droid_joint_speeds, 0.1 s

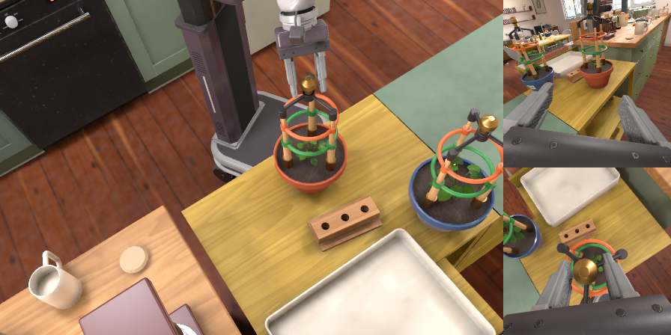R joints 22 -2 41 119 76 -15 133, 364 -373 1145, 29 -39 -87, -81 -58 -1, 46. L joints 22 67 21 112 -97 -76 140, 326 62 1043, 17 -97 -18, -94 -10 -32, 94. Torso joints 896. Base. Camera 623 -911 1876, -33 39 -86, 88 46 -12

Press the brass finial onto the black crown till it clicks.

[0.00, 0.00, 0.00, 0.00, 0.00, 0.00, 0.00, 0.51, 0.00, 0.00, 0.00, 0.00, 0.00, 0.00, 0.00, 0.00, 0.000, 0.000, 0.000, 0.00]
